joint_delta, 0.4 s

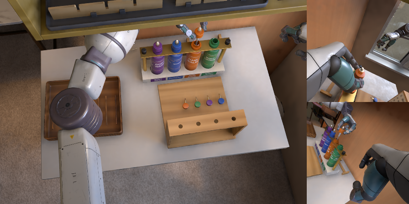R joints 117 79 -100 93 129 -39 -49, 737 -471 269, 23 21 -95, 70 64 31, 28, tips 24 24 133, 25 91 135, 9 54 93. L joints 104 10 -80 42 138 -72 -18, 834 -152 284, -64 -45 -62, -55 83 -4, 16, tips 21 -33 153, 23 -82 155, 9 -56 79. Torso joints 481. Base. Camera 263 77 1195, 33 -4 -94, -13 -99 0

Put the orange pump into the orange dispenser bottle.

R501501500501500500501499t500500500i500500500m500500500 L473490499478494506467485t501493499i501506499m500500500 B500500500
